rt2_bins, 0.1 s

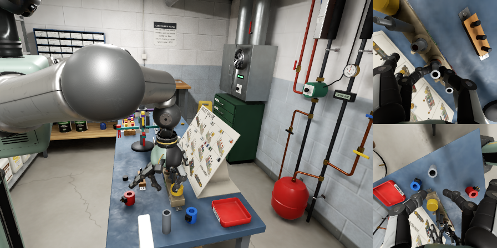R 424 -314 152, 1 0 -100, -84 54 -1, 32, tips 0 -26 145, 23 103 129, 0 24 147, -23 100 132. L 536 -73 82, 2 -12 -99, -60 79 -11, 10, tips 0 16 144, 23 -77 145, 0 -12 145, -23 -77 145. Base. Camera 204 -818 564, 45 82 -35, 88 -47 5

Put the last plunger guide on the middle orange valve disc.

0 128 128 128 128 128 128 189 128 128 128 128 128 128 128 128 128 128 128 128 128 128 126 128 128 128 255 128 128 128 128 128 128 128 128 128 128 128 128 128 128 128
